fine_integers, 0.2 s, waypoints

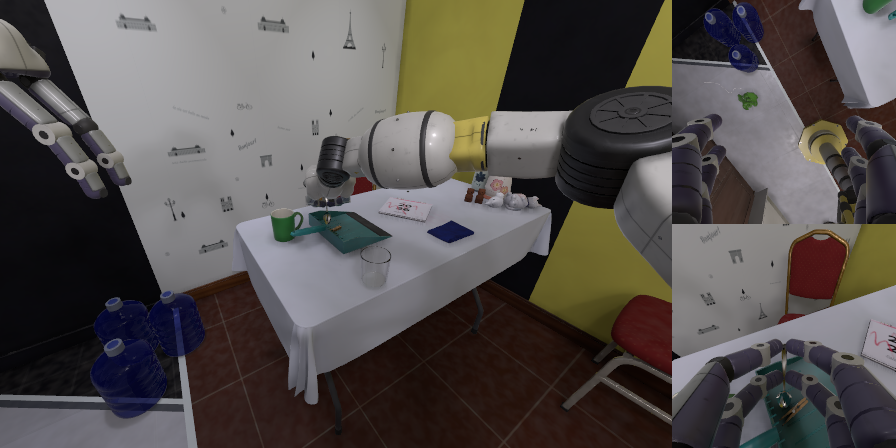R 1086 -57 126, 81 3 -59, 4 -100 0, 4, tips 30 -14 234, 29 15 235, -29 13 234, -29 -13 234. L 646 446 346, 0 0 -100, -6 -100 0, 202, tips 29 117 235, 29 -117 235, -29 -117 235, -29 117 235. Camera 184 -9 485, 88 -8 -47, -9 -100 0
108582,-5748,12591,-27859,-530,-14138,352,2951,-1374,23440,2948,1538,23461,-2948,1306,23396,-2948,-1319,23389,64640,44583,34599,31396,-943,5,20170,2948,11680,23456,2948,-11669,23459,-2948,-11671,23458,-2948,11681,23453

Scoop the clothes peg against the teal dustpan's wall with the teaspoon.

108412,-5426,10692,-27875,-584,-14130,0,2949,-157,22901,2948,-271,22690,-2948,-321,22660,-2948,311,22650,64662,44570,34548,31396,-942,2,20170,2948,11680,23456,2948,-11669,23459,-2948,-11671,23458,-2948,11681,23453
